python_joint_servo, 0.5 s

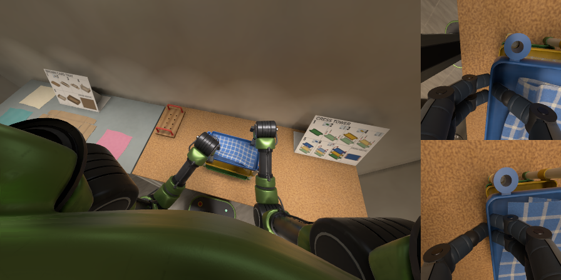R joints -13 2 116 -12 -82 -165, 501 -148 256, -5 -2 -100, -100 7 5, 0, tips 0 -9 145, 12 5 146, -12 5 146. L joints -30 -12 131 -12 -90 -156, 357 70 257, -15 -2 -99, 99 -8 -15, 0, tips 0 8 145, 12 -7 146, -12 -7 146. Torso joints 839. Base. Camera 95 14 975, 45 10 -89, 22 -97 0
right.servo_j([-0.228, 0.032, 2.023, -0.202, -1.437, -2.888])
right.gripper.move(0.000)
right.move_thumb(0.000, -0.009, 0.145)
right.move_index(0.012, 0.005, 0.146)
right.move_middle(-0.012, 0.005, 0.146)
left.servo_j([-0.532, -0.209, 2.285, -0.207, -1.563, -2.728])
left.gripper.move(0.000)
left.move_thumb(0.000, 0.008, 0.145)
left.move_index(0.012, -0.007, 0.146)
left.move_middle(-0.012, -0.007, 0.146)
torso.move(0.839)
base.move(0.000, 0.000, 0.000)

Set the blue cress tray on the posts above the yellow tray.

right.servo_j([-0.226, 0.024, 2.014, -0.201, -1.420, -2.886])
right.move_thumb(0.000, 0.006, 0.137)
right.move_index(0.012, -0.009, 0.139)
right.move_middle(-0.012, -0.009, 0.139)
left.servo_j([-0.532, -0.215, 2.270, -0.208, -1.542, -2.722])
left.move_thumb(0.000, -0.007, 0.138)
left.move_index(0.012, 0.007, 0.139)
left.move_middle(-0.012, 0.010, 0.137)
